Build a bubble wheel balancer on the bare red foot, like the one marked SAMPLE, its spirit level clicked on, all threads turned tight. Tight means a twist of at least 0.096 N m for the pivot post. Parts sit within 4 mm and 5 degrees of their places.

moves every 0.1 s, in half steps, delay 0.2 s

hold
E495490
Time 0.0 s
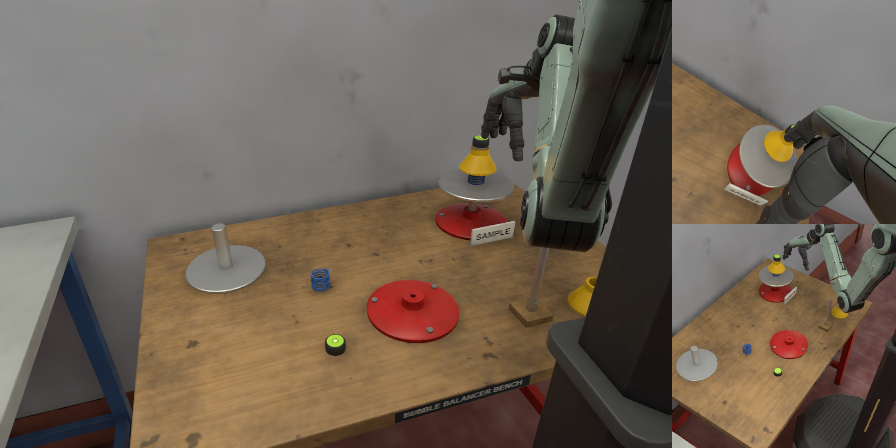C531 R584596499500600500482500598115t519487648i527625649m505626650r484626645e575586400

E483468
E470443
E464432
E470442
hold
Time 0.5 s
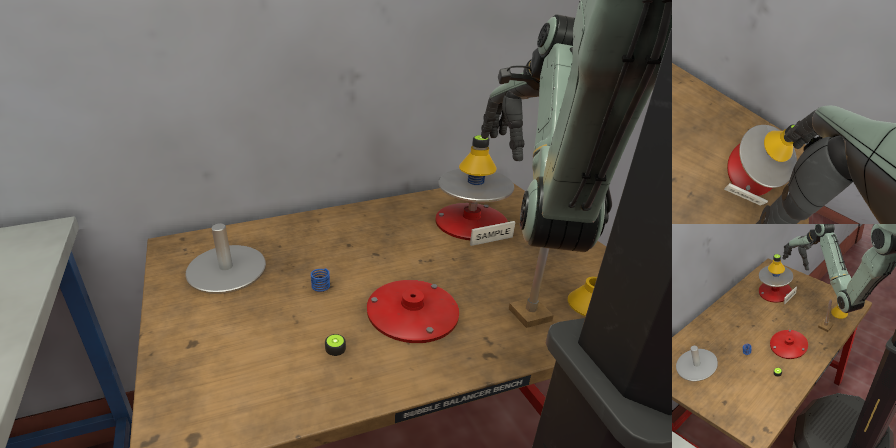C531 R584596499500600500482500598115t519487648i527625649m505626650r484626645e575586400

hold
hold
hold
hold
hold
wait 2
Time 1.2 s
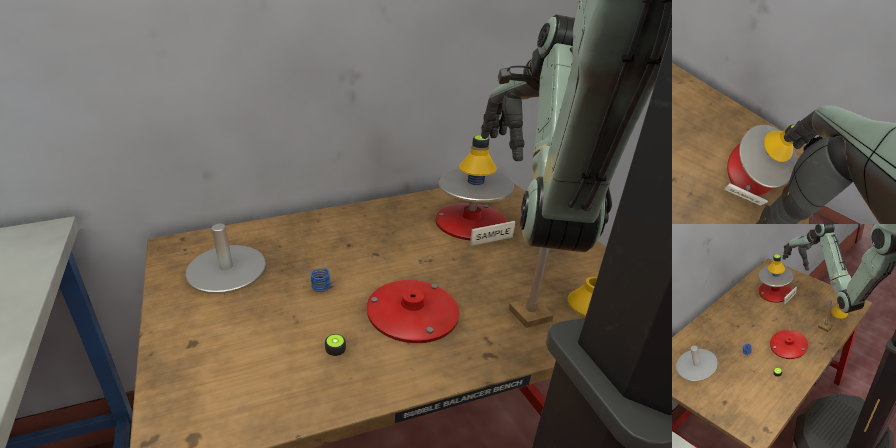C531 R584596499500600500482500598115t519487648i527625649m505626650r484626645e575586400

Ri501500500r500490501
Ri502500500m502500500r500456495
Ri503500500r502427464
Rm502500500r503440441
Rr503472448
Rm501500500r501496472
Rr500500490
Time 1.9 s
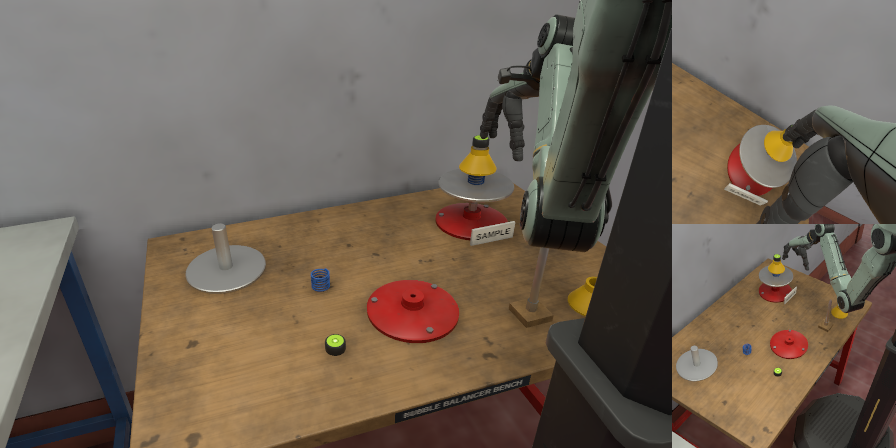C531 R584596499500600500482500598115t519487647i530625649m507626650r486549598e575586400

Rr500500495
B497500500
B487500500
B474500500
B463500500
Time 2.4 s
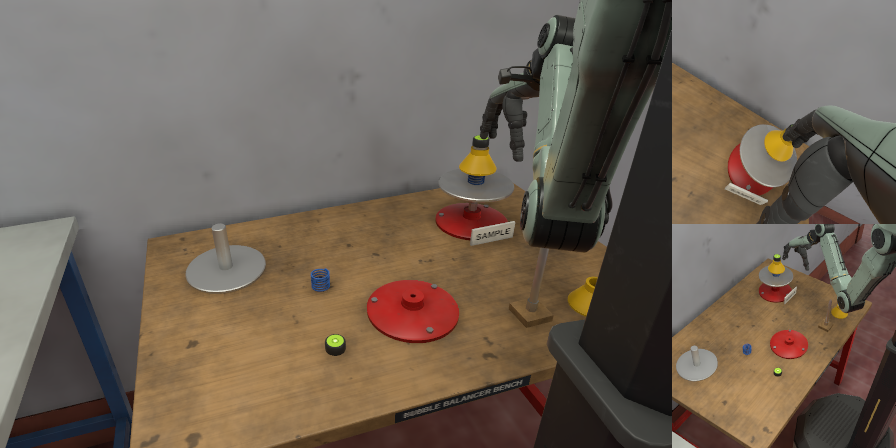C531 R584596498500600500482500598115t519487647i530625649m508626650r487548580e576586400

B454500500
B449500500
B449500500
B453500500
B460500500
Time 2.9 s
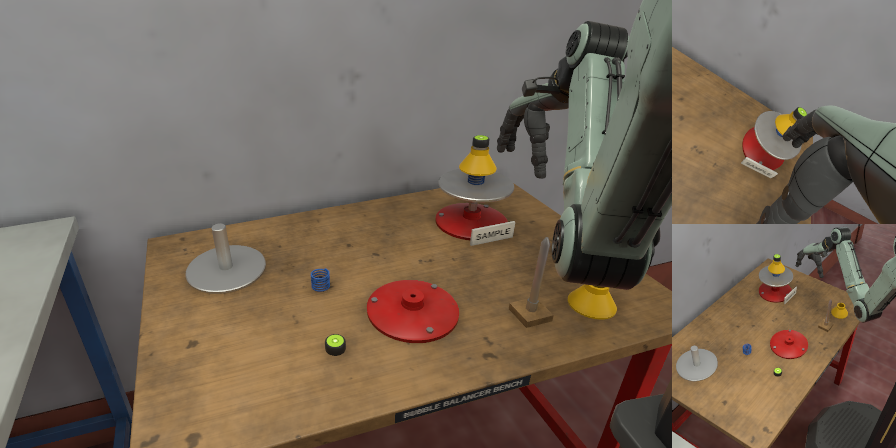C531 R588596474500600500482500598115t519487647i530625649m508626650r487548580e579586379

B471500500
B484500500
hold
hold
hold
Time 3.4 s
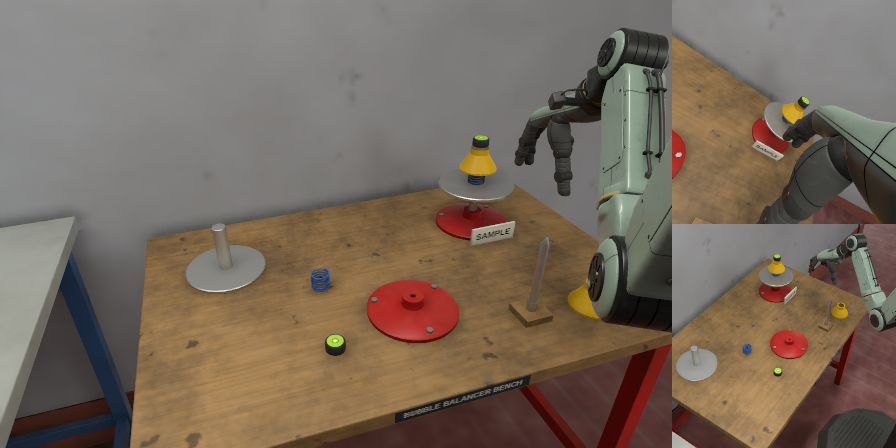C531 R591596458500600501482499598115t519487647i530625649m508626650r487548580e583586361

hold
hold
hold
hold
hold
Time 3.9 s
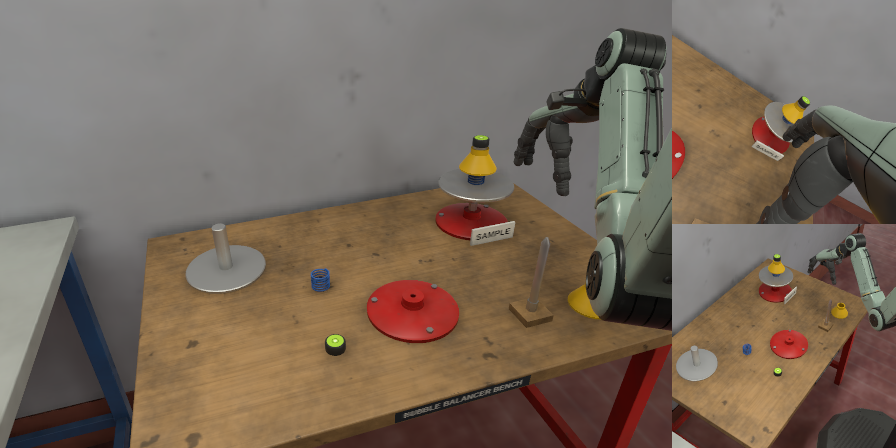C531 R591596459500600500482500598115t519487647i530625649m508626650r487548580e583586361

R502506490500502500500t500503501i500494501m500497500
R504512476500504500500t500507501i500491501m500493500
R509520461500506500500t500509501i500489500m500490500
R511526449500510500500t500510500i500490500m500489500
R513532437500512500500t500510500i500490500m500490500
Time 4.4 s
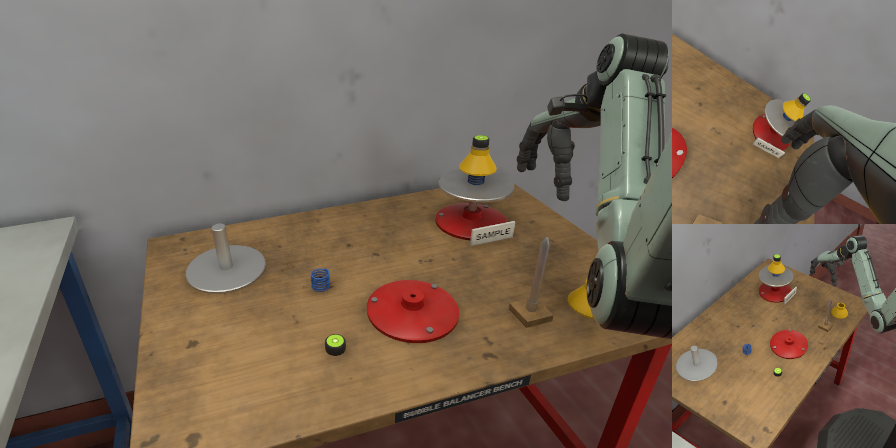C531 R592598456500600500484500599107t520492649i530617650m508621650r487548580e582586358

R512536433500512500500t500510500i500490500m500490500
R510540443498512500500t500511500i500489500m500490500
R509542461498510500500t500511500i500489500m500489500
R505536481500506500500t500511500i500490500m500489500
R501526494500504500500t500510500i500490500m500489500
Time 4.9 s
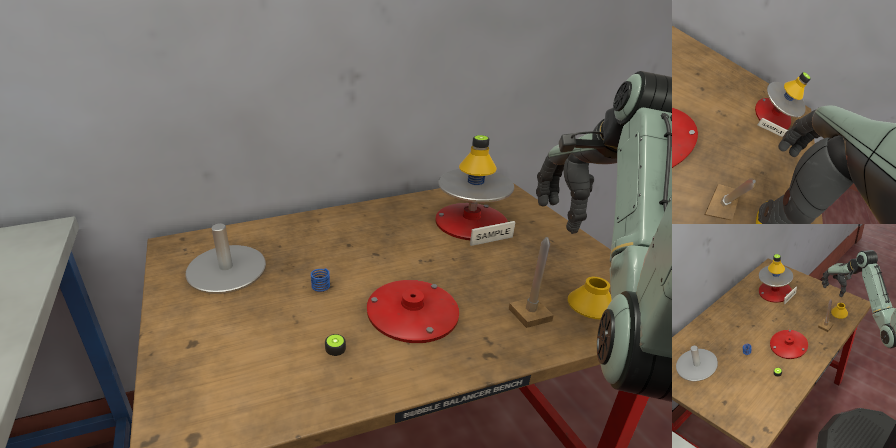C531 R595608440500600500495500600074t520509649i530600650m508604650r487548580e577590340

R500514498t500510500i500495500m500494500
Rt500502500i500497500m500495500
Rt500502500m500496500
Ri500498500m500499500
Rt500501500m500499500
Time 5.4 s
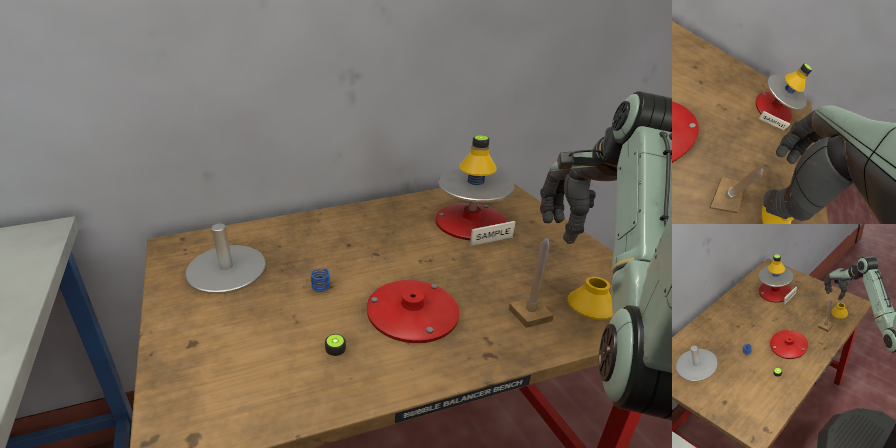C531 R596612438500600500498500600050t520521649i530589650m508591650r487548580e576591334

R496510501t500503500i500495500m500496500
R492524501t500507500i500495500m500492500
R488540500t500510500i500494500m500495500
R484550499t500505500i500495500m500495500
R482560499t500504500m500496500
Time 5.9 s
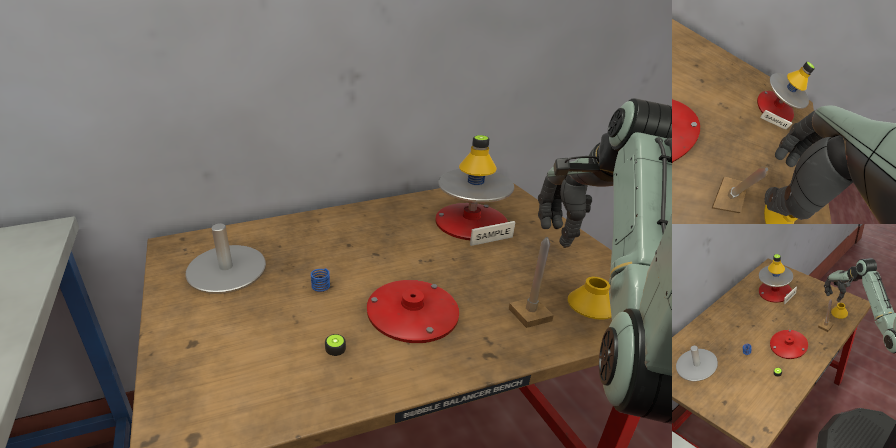C531 R595616438500600500498500600038t520526649i530583650m508584650r487548580e575591333

R484566499t500504499i500497499m500498499
R488562498t501515497i500493498m500494498r500500497
R494552499t500502500i501500500m500499500r500500499
R498538500t500503499i500499500m500498500
R500524500t499494501i500503501m500502501r500500502
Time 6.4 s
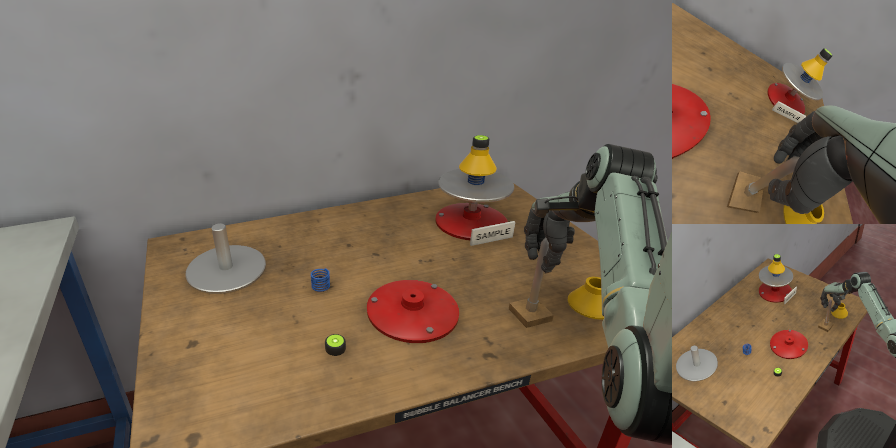C531 R591632438500600499498501600018t520539647i530575649m508577649r487548578e573591327

R500510500r500500501
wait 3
Rt500501500i500499500m500499500
Rt500504500i500495500m500496500
hold
Rt500504500i500495500m500495500
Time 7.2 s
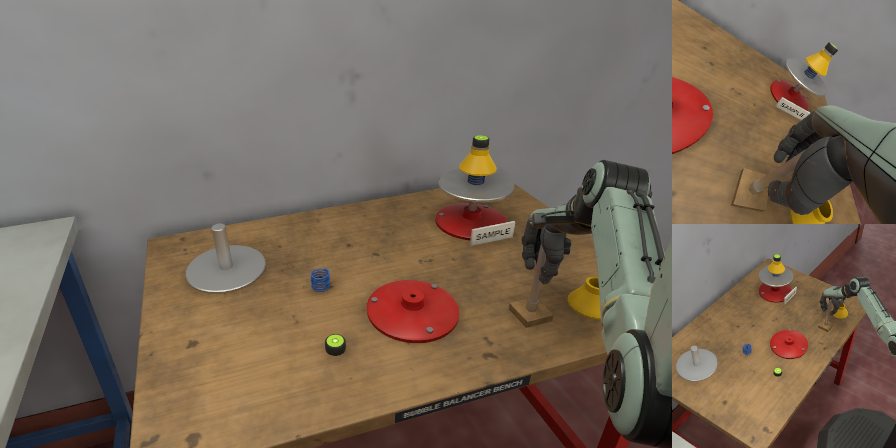C531 R591637438500600500498500600026t519534648i530578650m508579650r487548580e573590326

Rt500503500i500495500m500495500
Rt500503500i500495500m500495500
Rt500503500i500495500m500495500
Rt500503500i500495500m500495500
Rt500499500i500499500m500495500
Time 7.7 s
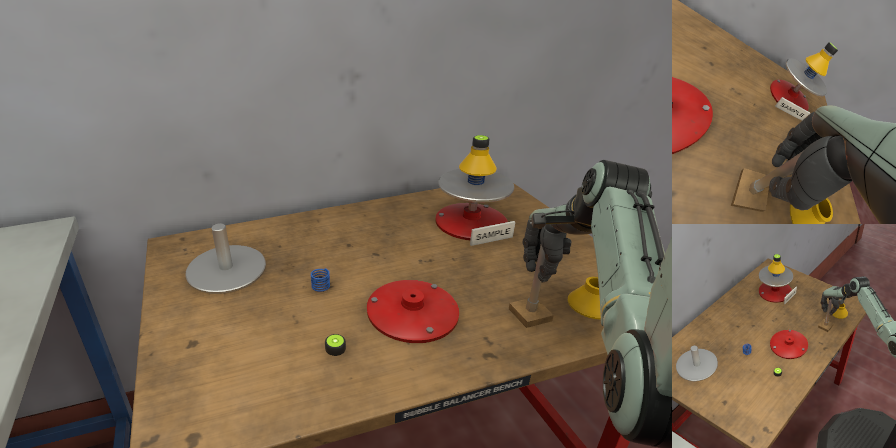C531 R591637438500600500498500600012t520539648i531570650m508571650r487548580e573590326

Rm500498500
Rt501507498i499496498m500498498r500500499
Rt501514497i499493498m500497498r500500496
Rt501512497i499494498
Rt501512497i499493498m500495498r500500496
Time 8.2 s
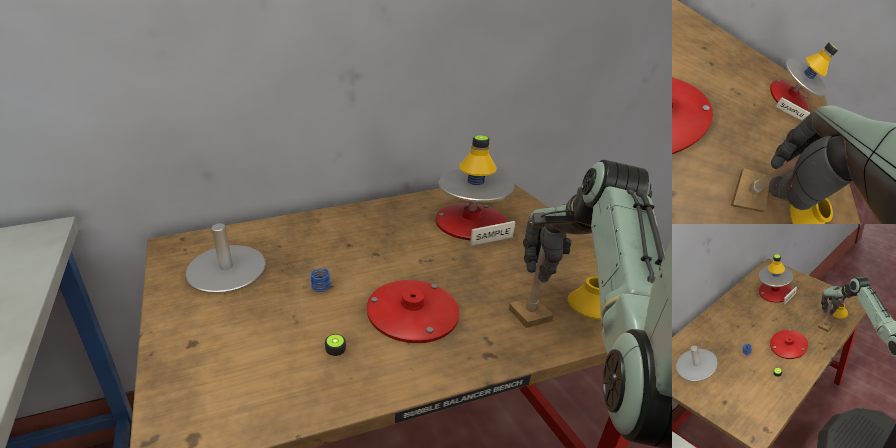C531 R591637438500600500498500600008t520539648i531567650m508567650r487548579e573590326

Rr500500497
Rr500500497
Rr500501497
hold
R500490500r500501497e500490500
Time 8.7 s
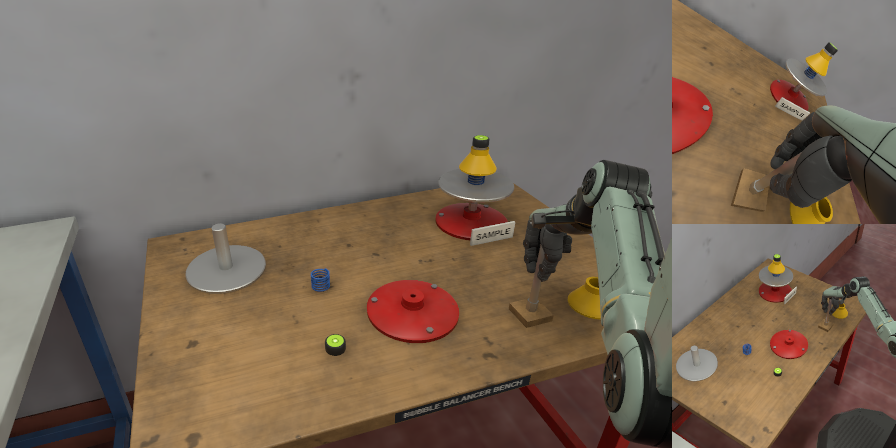C531 R591637438500600500498500600006t520542648i531567650m508567650r487548573e573590326

R500474500e500474500
R500458500t501512496i498493497r500501497e500462500
R500446500t501514496i498492497m499494497e500458502
R500444500t502516494i498491496m499493496r500501498e502458502
R500452500r500501499e500458502
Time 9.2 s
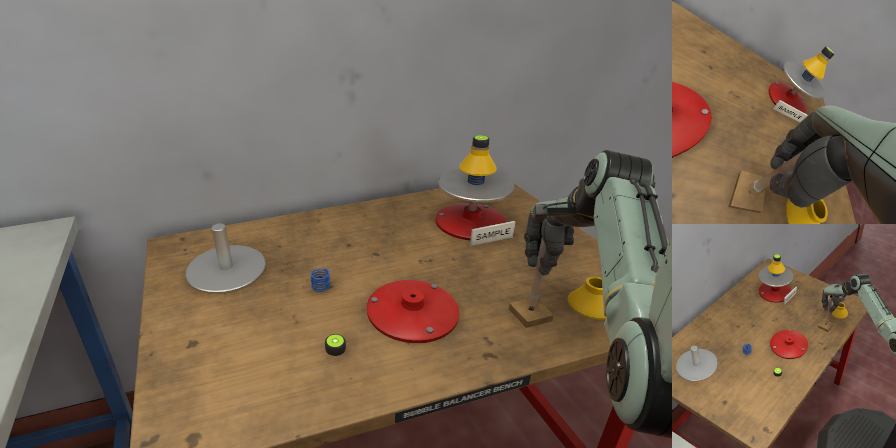C531 R591632438500600500498500600006t520542648i531567650m508567650r487550569e573586326

R500460500t502517495i498490497m500491497e500458500
R500466500m500492497e500458498
R500480500e500468498
hold
hold
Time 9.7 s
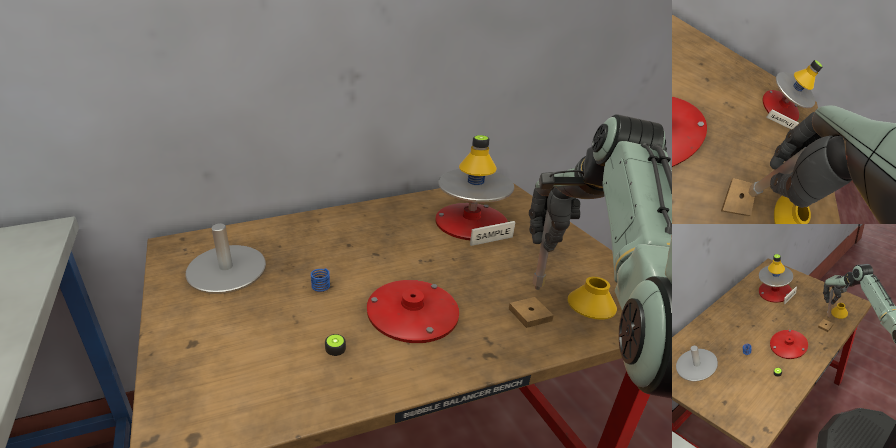C531 R591619438500600500498500600004t520543648i532566650m508567650r487551567e573574326

hold
R500496500
hold
R494496499500494498500
R488498500500486498500
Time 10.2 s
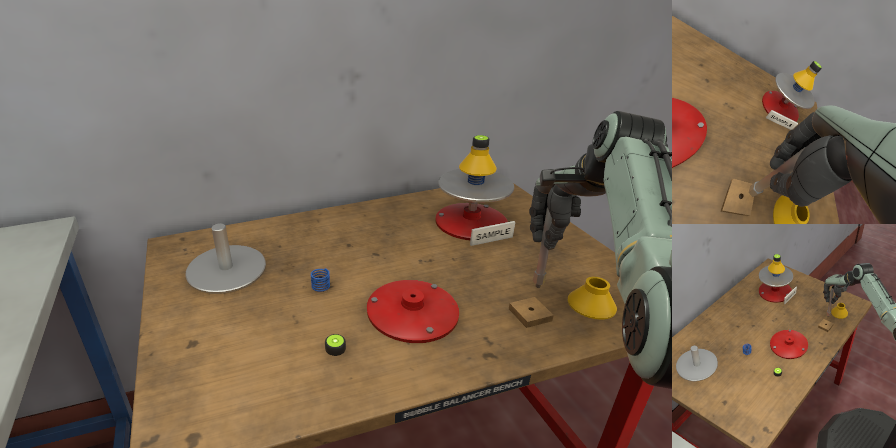C531 R591619438500600500498500600004t520543649i532566650m508567650r487551567e573572326

R477500502500472500500
R469500503500456502500
R461500503500442500500
R453500504500434500500
R442500506500430502500
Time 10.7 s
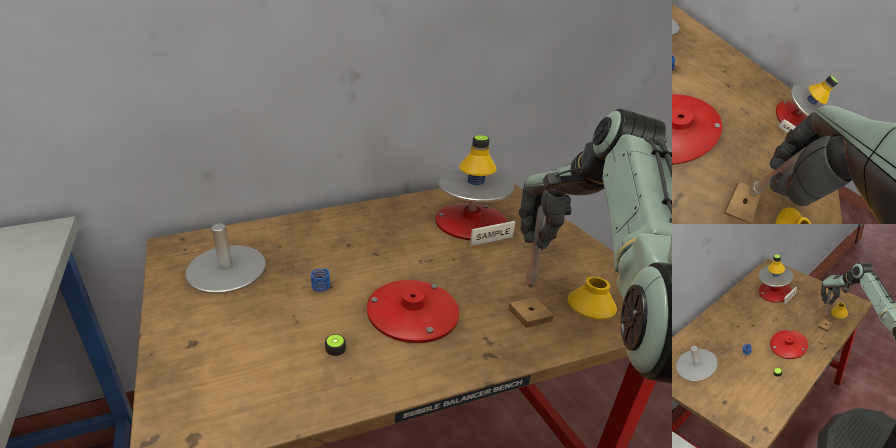C531 R586619438501600500476500597004t520543649i532566650m508567650r487551567e574572328

R436500505500428502500
R430500504500428502500
R428498506500428502500
R428498506498428502500
R428500506498430502500
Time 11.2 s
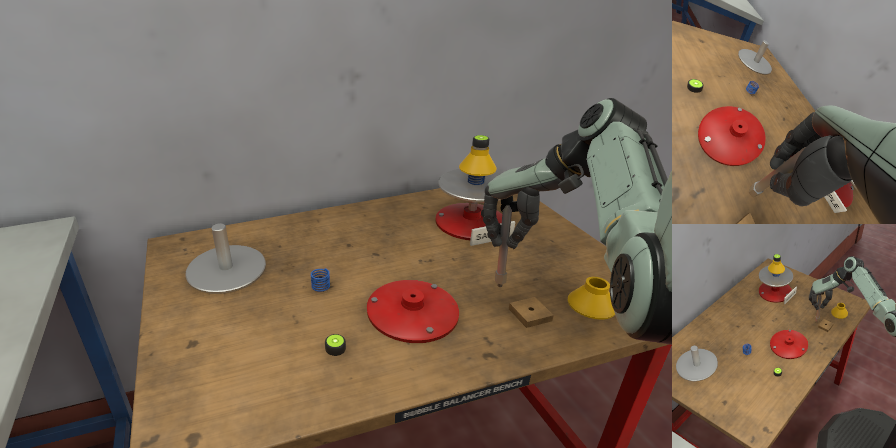C531 R570620440501600501422500562004t520543649i532566650m508567650r487551567e577572341

R430500506500430502500
R430500506500430502500
R430500506498428502500
R430502506498428500500
R436504505500430500500
